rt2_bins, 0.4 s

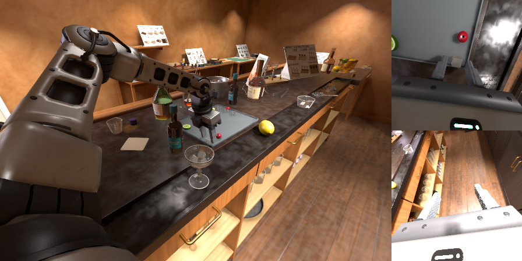R 530 -232 247, 84 12 -53, 14 -99 0, 76. L 510 448 35, 25 -1 -97, -2 -100 1, 40. Base. Head 48 30. Camera 101 67 383, 58 64 -50, 74 -67 0

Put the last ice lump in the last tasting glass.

0 128 128 128 128 128 128 78 128 128 128 129 129 128 215 128 128 128 128 128
